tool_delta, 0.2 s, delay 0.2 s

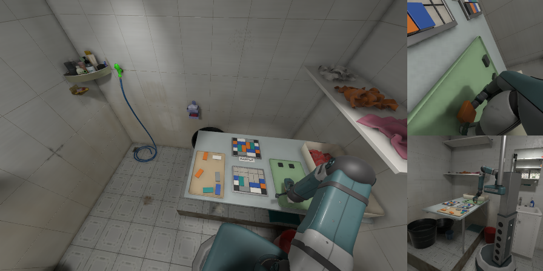R 561 910 337, 38 92 -8, 25 -2 97, 16, tips 15 25 124, 16 69 125, 6 44 71. Base. Camera 1790, 0 74 67, 100 0 0

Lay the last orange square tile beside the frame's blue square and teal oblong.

R499501500508520523485t500506499i500494499m500500496 B500500500
